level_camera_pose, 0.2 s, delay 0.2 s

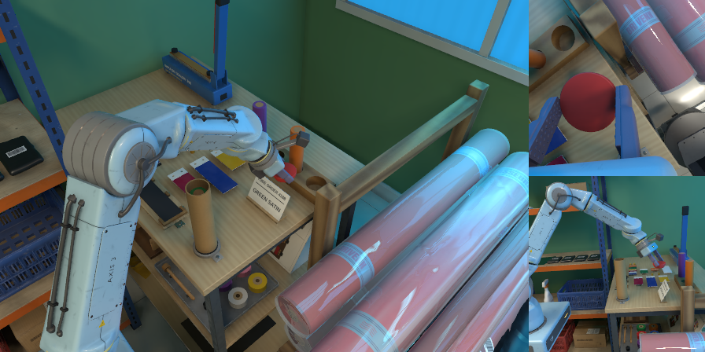R 52 696 719, 56 81 16, 29 -1 -96, 56. Base. Camera 917, 0 69 72, 100 0 0
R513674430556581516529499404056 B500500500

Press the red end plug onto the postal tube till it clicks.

R491665423554582521537499407046
